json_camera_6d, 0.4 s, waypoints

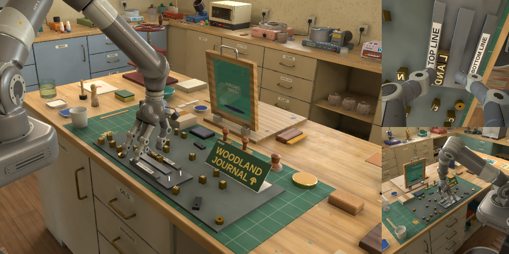R -127 67 1314, -5 92 39, -64 27 -72, 25, tips 0 -26 176, 30 111 168, 0 23 179, -30 107 170. Base. Camera 693, 2 -91 -42
{"arm": {"position": [-0.127, 0.067, 1.314], "rotation": [0.766, 0.283, -0.577, -0.641, 0.267, -0.720], "gripper": 0.025, "thumb": [0.000, -0.026, 0.176], "index": [0.030, 0.111, 0.168], "middle": [0.000, 0.023, 0.179], "ring": [-0.030, 0.107, 0.170]}, "base": [0.000, 0.000, 0.000]}

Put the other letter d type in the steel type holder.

{"arm": {"position": [-0.230, 0.036, 1.374], "rotation": [0.993, -0.033, 0.110, 0.114, 0.376, -0.920], "gripper": 0.026, "thumb": [0.000, -0.026, 0.176], "index": [0.030, 0.123, 0.158], "middle": [0.000, 0.024, 0.179], "ring": [-0.030, 0.123, 0.158]}, "base": [0.000, 0.000, 0.000]}
